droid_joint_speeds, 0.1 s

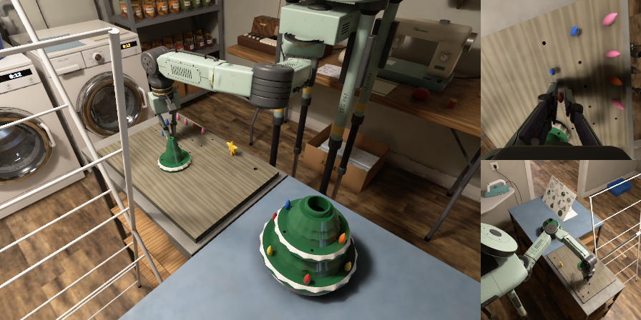R joints -23 104 88 111 -104 -86 23, 613 -251 51, 0 0 -100, -94 34 0, 11. Torso joints 604. Base. Camera 1077 446 591, -59 -49 -63, -64 77 1

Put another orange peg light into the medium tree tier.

[-0.35, 0.17, -0.24, 0.01, -0.26, -0.16, 0.11, 0.94, 0.003, 0.000, 0.000, 0.00]
